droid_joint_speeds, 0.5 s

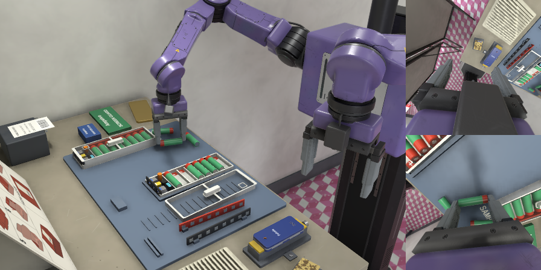R joints 138 61 31 109 82 83 -58, 470 -342 843, 0 0 -100, 92 -38 0, 65. L joints 145 38 47 85 -13 -112 84, 522 255 1067, 0 0 -100, 27 -96 0, 94. Torso joints 647. Base. Camera 1071 599 1505, -52 -68 -51, -79 61 0

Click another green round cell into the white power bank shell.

[0.04, -0.07, 0.13, 0.21, 0.02, 0.05, 0.95, 0.42, 0.00, 0.00, 0.00, 0.00, 0.00, 0.00, 0.00, 0.00, 0.000, 0.000, 0.000, 0.000]
